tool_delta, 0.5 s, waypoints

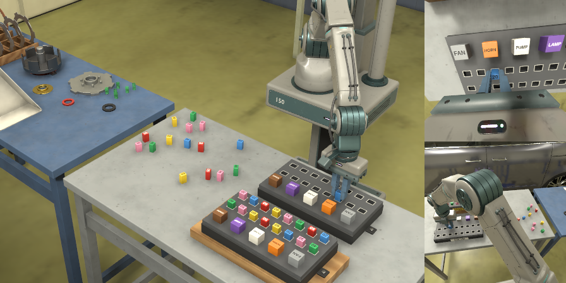R 334 1041 1281, 0 100 1, -76 0 65, 16. Camera 1107, 0 57 82, 100 0 0

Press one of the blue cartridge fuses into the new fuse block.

R501501516501500500484
